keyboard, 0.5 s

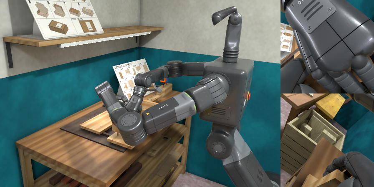R -9 547 1087, 1 100 0, -49 0 -87, 35, tips 14 22 124, 21 72 125, 5 72 125, -13 72 122, -28 74 109. L -89 561 1134, 0 100 0, -50 0 -87, 35, tips 15 -22 125, 21 -72 125, 4 -72 125, -13 -72 122, -28 -74 109. Base. Camera 689, 1 34 94, 100 -3 0

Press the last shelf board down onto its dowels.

R> a1 f11 x1 L> x1
